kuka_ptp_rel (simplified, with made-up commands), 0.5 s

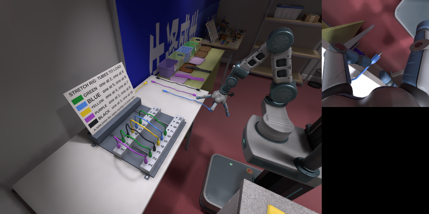R joints 89 -83 20 140 -1 5 -91, 384 -194 796, 25 -1 -97, 8 100 1, 32, tips 0 -26 127, 123 0 138, 0 25 127, -123 0 139. Torso joints 560. Base. Camera 384 711 1515, 31 -69 -66, -91 -42 1

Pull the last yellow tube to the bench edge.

PTP_REL {A1 -2.03, A2 1.89, A3 -2.81, A4 -9.70, A5 0.28, A6 20.78, A7 0.16}
